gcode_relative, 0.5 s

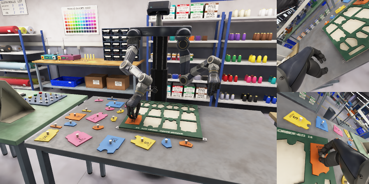R 665 -37 37, -1 0 -100, 87 -49 -1, 3, tips 15 38 125, 24 53 124, 6 58 125, -10 42 58, -21 40 53. L 342 421 118, 0 0 -100, -100 0 0, 21, tips 15 -28 125, 23 -65 125, 6 -65 125, -10 -41 66, -21 -39 60. Base. Camera 1535 224 513, -91 -25 -33, -26 97 -1

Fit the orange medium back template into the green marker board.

T1 G91 G1 X-2.0 Y2.2 Z-3.2 A-1.3 B-0.8 C0.0 S5.0
T1 M100 (thumb) 0.3 -8.9 2.1
T1 M100 (index) 0.5 2.6 0.4
T1 M100 (middle) 0.3 6.0 2.1
T2 G91 G1 X0.0 Y0.0 Z0.0 A0.0 B0.0 C0.0 S20.9
